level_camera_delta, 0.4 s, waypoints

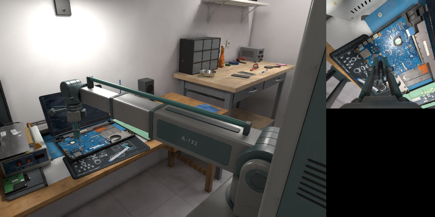R -397 487 849, -6 100 0, -23 -1 97, 10. Base. Camera 576, 0 38 92, 100 -1 0

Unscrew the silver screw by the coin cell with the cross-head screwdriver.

R500500503500571500491
